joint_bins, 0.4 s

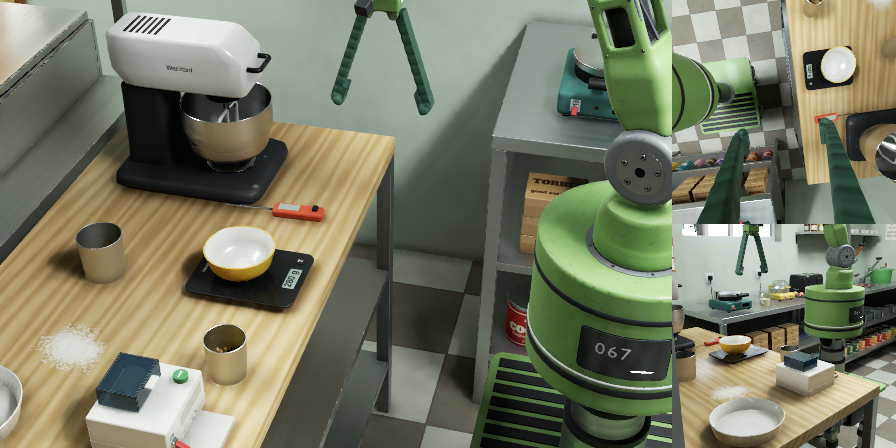R joints 110 16 100 0 64 -110, -110 -485 342, 0 0 -100, 0 -100 0, 140. Torso joints 121. Camera 1531 -80 1276, -78 -24 -58, -28 96 -2

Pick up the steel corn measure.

99 129 134 121 119 159 209 128
